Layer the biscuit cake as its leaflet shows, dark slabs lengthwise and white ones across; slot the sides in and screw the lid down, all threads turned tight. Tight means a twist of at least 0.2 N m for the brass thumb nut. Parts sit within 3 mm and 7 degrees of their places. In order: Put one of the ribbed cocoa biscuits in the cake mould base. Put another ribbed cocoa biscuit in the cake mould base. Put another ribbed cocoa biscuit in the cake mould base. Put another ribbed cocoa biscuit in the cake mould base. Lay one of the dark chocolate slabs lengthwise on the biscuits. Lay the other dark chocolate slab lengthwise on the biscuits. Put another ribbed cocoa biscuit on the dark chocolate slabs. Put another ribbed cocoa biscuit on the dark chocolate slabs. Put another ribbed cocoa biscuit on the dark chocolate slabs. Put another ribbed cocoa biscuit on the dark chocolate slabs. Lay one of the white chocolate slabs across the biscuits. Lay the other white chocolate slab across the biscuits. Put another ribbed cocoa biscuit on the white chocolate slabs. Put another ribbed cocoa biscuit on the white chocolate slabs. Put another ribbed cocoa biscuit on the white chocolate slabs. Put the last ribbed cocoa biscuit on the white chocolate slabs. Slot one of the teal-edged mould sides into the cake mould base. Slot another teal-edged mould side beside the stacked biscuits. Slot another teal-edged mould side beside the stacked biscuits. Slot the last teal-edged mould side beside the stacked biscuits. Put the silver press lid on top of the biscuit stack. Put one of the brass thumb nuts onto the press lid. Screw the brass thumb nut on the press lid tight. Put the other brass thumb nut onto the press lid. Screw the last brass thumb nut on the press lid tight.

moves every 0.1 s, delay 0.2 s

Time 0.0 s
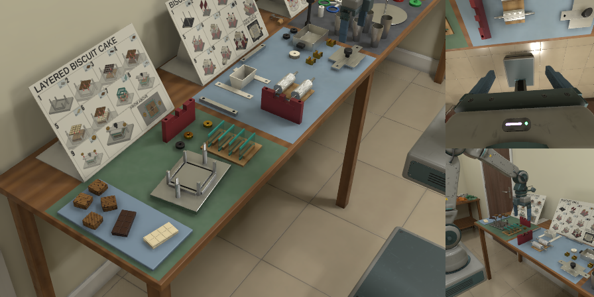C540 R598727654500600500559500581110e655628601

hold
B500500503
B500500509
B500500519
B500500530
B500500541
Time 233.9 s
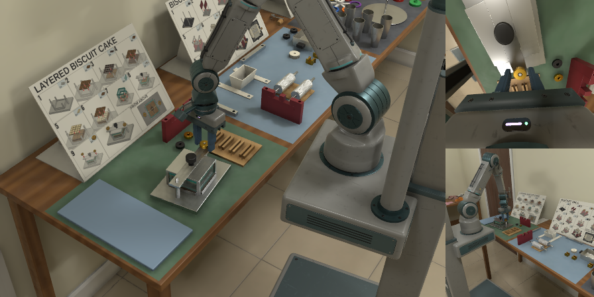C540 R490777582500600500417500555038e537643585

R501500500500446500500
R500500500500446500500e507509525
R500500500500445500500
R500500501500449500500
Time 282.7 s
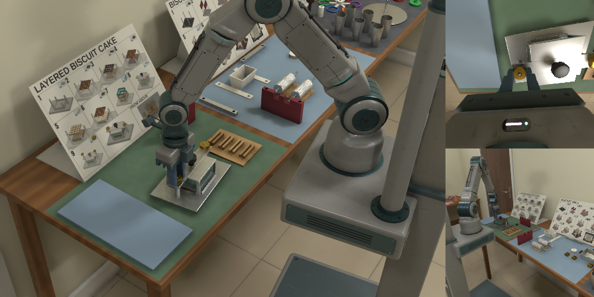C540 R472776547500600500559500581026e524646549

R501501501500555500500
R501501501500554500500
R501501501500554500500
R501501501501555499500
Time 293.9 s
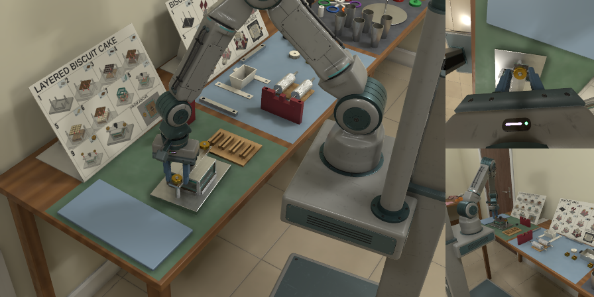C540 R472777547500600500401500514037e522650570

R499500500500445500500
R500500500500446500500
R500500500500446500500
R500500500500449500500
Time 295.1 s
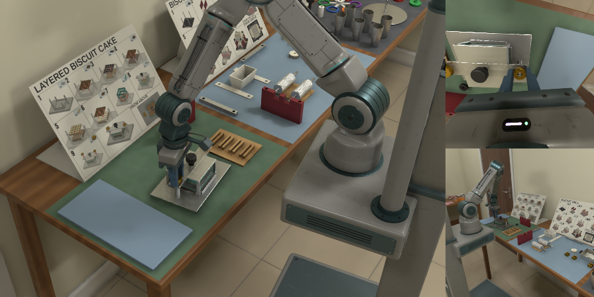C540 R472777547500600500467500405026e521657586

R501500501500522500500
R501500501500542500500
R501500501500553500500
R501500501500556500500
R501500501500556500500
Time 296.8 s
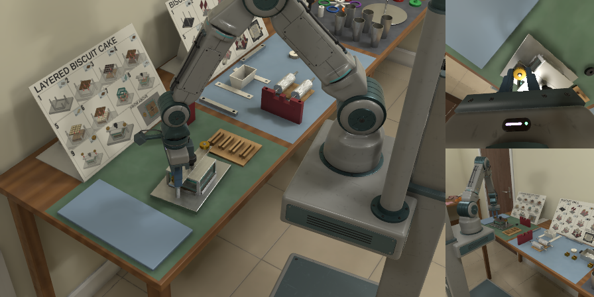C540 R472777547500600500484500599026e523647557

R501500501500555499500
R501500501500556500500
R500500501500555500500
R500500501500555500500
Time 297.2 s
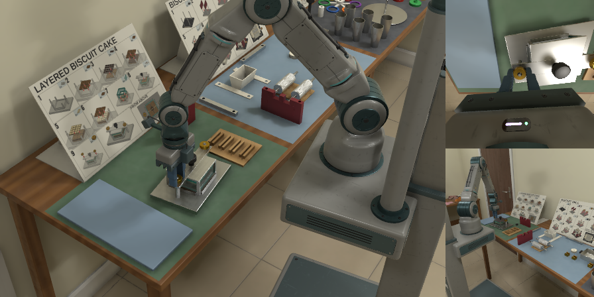C540 R473777547500600500559500581026e524647549

R501500501500556500500
R501500501501556500500
R501500500500556500500
R501500500500555500500
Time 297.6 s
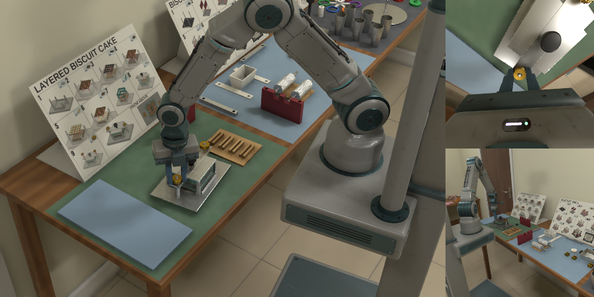C540 R472777547500600500599500516027e524647541

R501500500500555500500
R500500500500555500500
R500500500500552500500
R500500500500533500500
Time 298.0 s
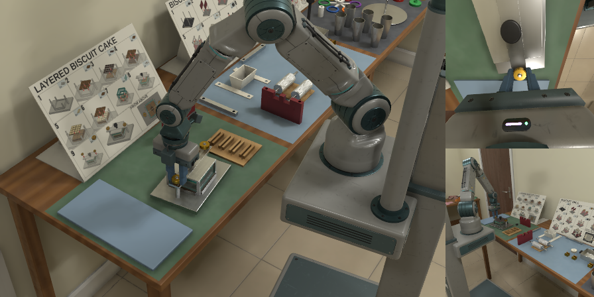C540 R473777547500600500581500441027e525649532

R500500500500513500500
hold
hold
R500500500500500500512
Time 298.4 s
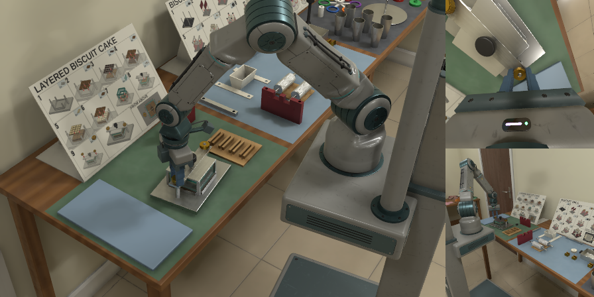C540 R473777547500600500543500410025e525650527

hold
hold
hold
R500500500500496500500
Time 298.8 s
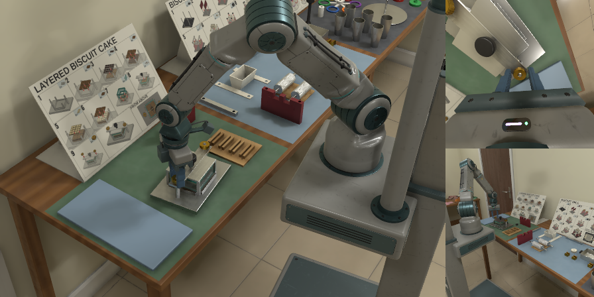C540 R473777547500600500543500410037e525650527

R500500500500478500500
R500500501500458500500
R500500501500447500500
R500499500500449500500
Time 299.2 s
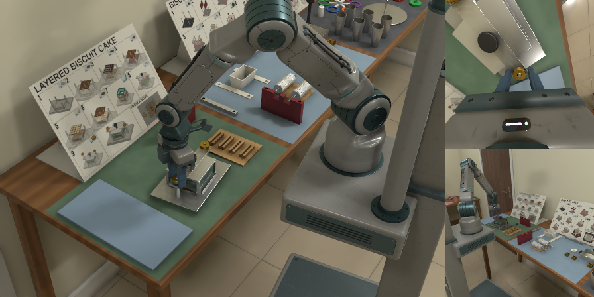C540 R473777547500600500560500420037e525650528

R500499500500467500500
R500500500500487500500
hold
R500500500500500500473
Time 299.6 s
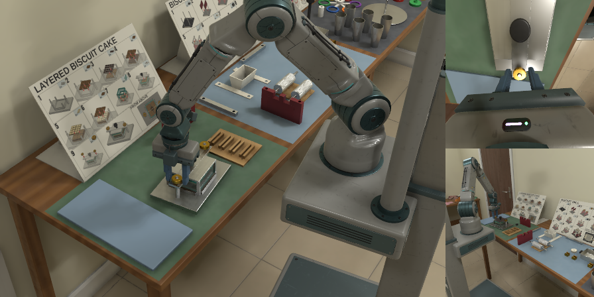C540 R473777547500600500594500467037e524648535

hold
hold
hold
R501500500500503500500
R501500500500515500500
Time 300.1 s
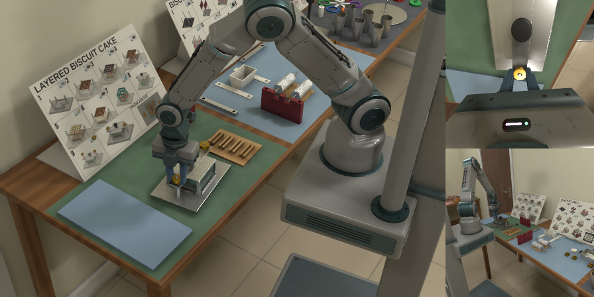C540 R472777547500600500594500467025e524648535

R501500500500525500500
R500500500500521500500
R500500500500510500500
hold
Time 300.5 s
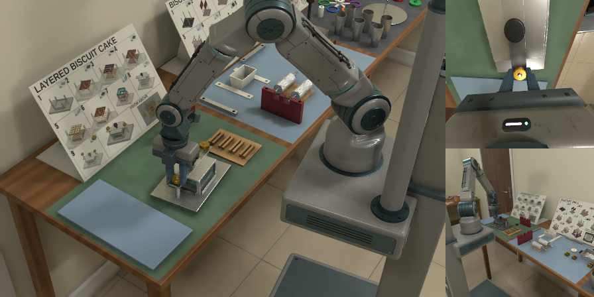C540 R473777547500600500587500451026e525648533

hold
R500500500500515500500e500500498
R500500500500527500500
R500500500500523500500
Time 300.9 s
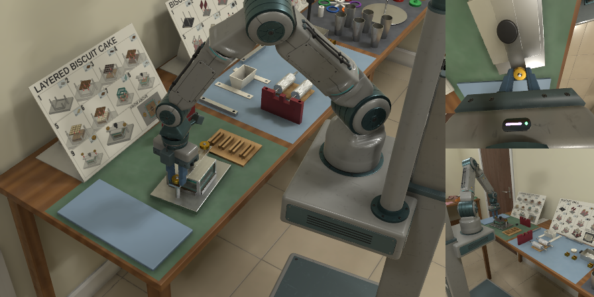C540 R473777547500600500583500444026e525649532

hold
hold
hold
R501500501500514500500
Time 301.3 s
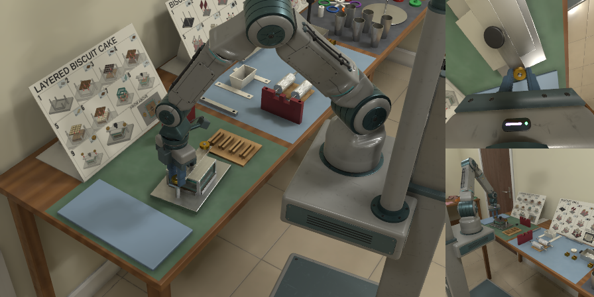C540 R472777547500600500565500424026e525649530

R501500501500527500500
R500500500500522500500
hold
hold
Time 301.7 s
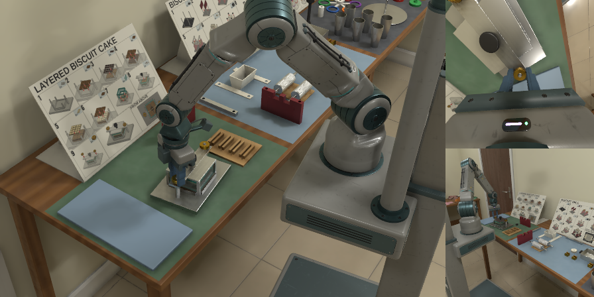C540 R473777547500600500550500413026e525650528

hold
R500500500500500500512
hold
R500500500
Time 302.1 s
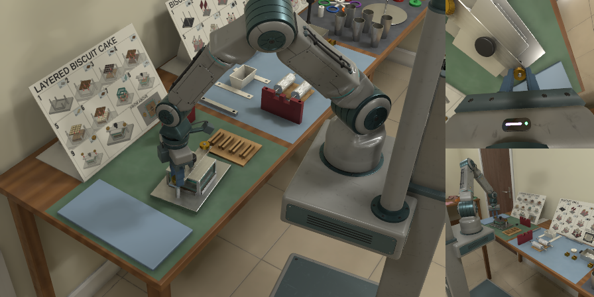C540 R473777547500600500543500410025e525650527

hold
R500500500500488500500
R500500500500467500500
R500500501500451500500
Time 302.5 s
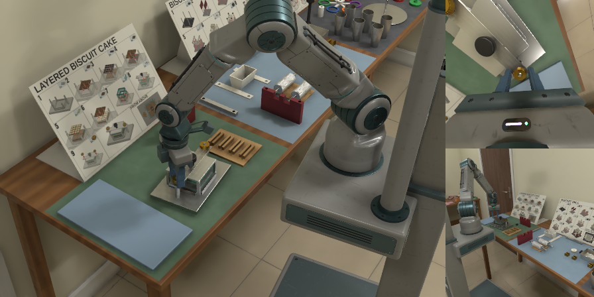C540 R473777547500600500544500410037e525650527

R500499501500446500500
R500499500500457500500
R500500500500478500500
R500500500
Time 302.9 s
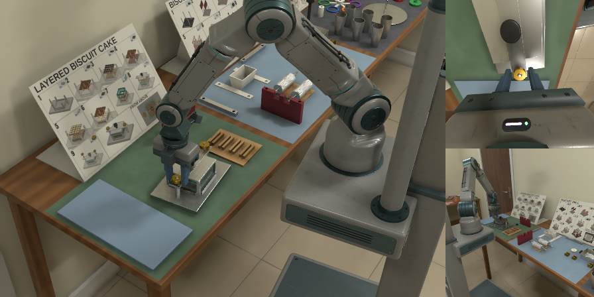C540 R473777547500600500586500449037e524648534

hold
R500500500500500500473
hold
R500500500
hold
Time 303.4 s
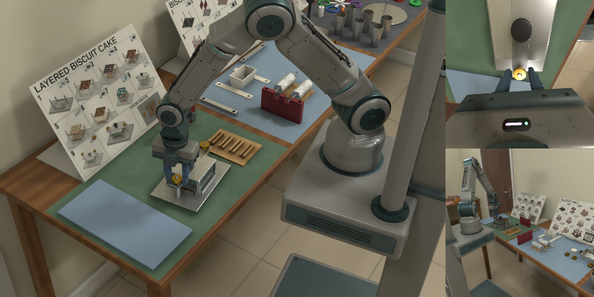C540 R473777547500600500594500467037e524648536

R500500500500508500500
R500500500500522500500
R500500500500525500500
R500500500500516500500
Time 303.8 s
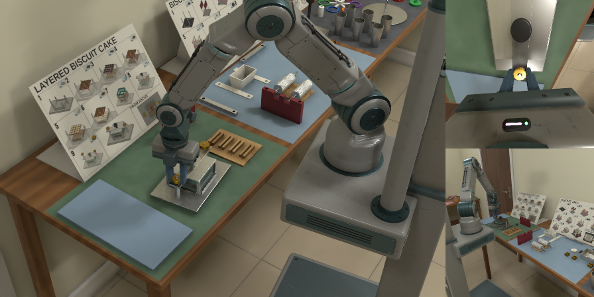C540 R473777547500600501593500464025e524648535

hold
hold
R500500500500500500512
hold
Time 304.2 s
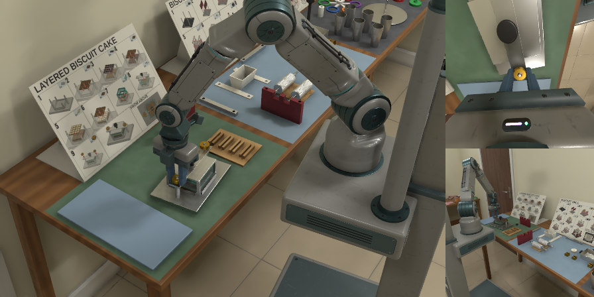C540 R473777547500600500583500444026e524649533

hold
hold
R501498500
R501492500
R500484500
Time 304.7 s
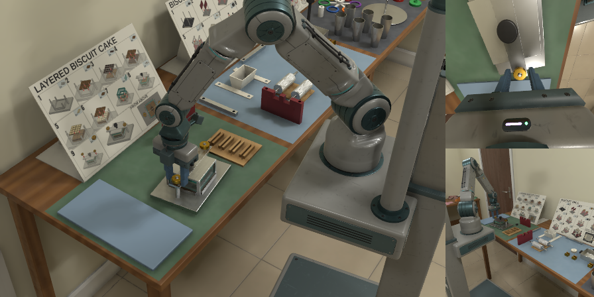C540 R472777547500600500583500444038e524649533

R500471500
R500461501
R500461501
R500469500
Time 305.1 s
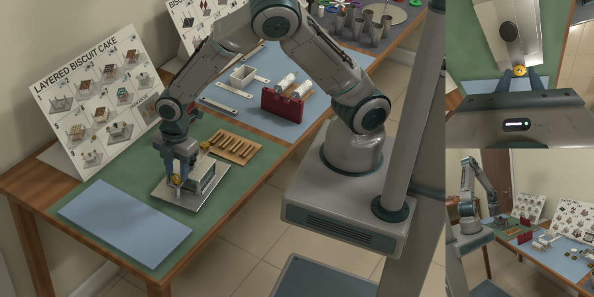C540 R473771547500600500583500444038e528645533

R500481500
R500489500
hold
hold
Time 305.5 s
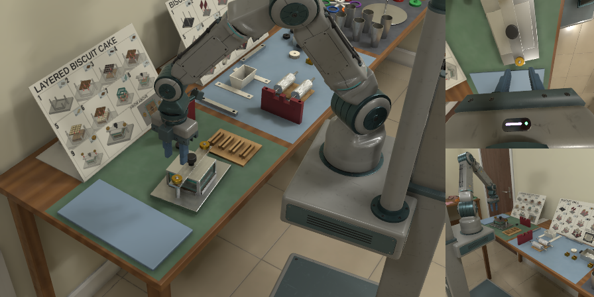C540 R473758547500600500583500444038e536640534

hold
hold
hold
hold
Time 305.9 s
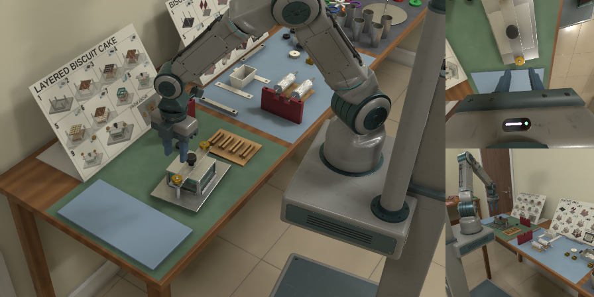C540 R473757547500600500583500444038e537639534

hold
hold
hold
hold
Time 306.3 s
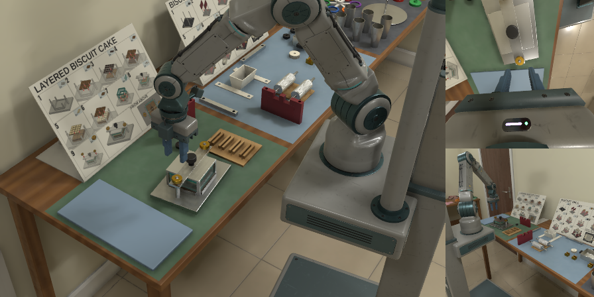C540 R473757547500600500583500444038e537639534

hold
hold
hold
hold
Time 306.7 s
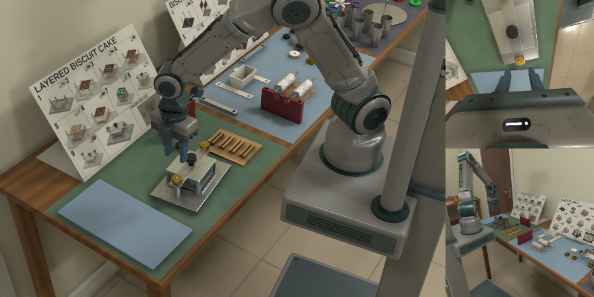C540 R473757547500600500583500444038e537639534

done
